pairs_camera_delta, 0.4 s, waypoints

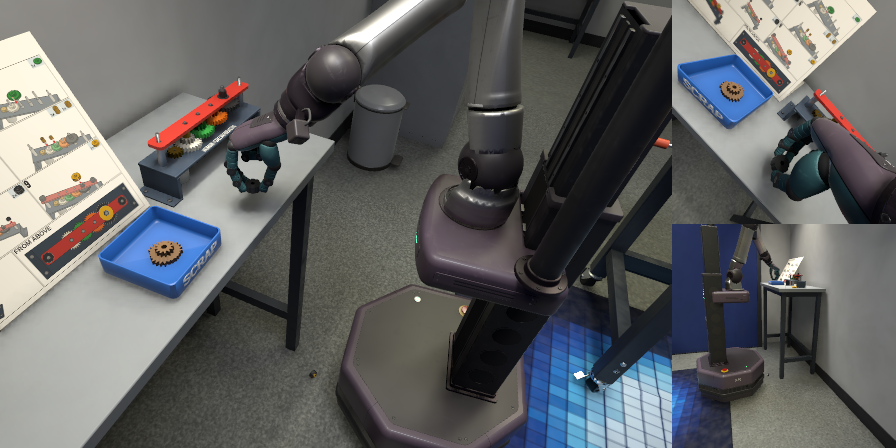R -140 -68 750, -11 72 68, -98 -17 3, 17, tips 15 30 124, 24 63 126, 6 61 125, -10 40 60, -21 39 54. Base. Camera 1357, 10 -73 -68

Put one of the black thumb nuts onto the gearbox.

position x=-33 y=-72 z=-53 rotation rx=+0.6 ry=-3.9 rz=-3.7 grip=-15 thumb thumb_x=+1 thumb_y=+14 thumb_z=-4 index index_x=-1 index_y=-7 index_z=-2 middle middle_x=+0 middle_y=-6 middle_z=-3 ring ring_x=+0 ring_y=+1 ring_z=-2 little little_x=+0 little_y=+1 little_z=-2 | base forward=+0 left=+0 turn_left=+0.0
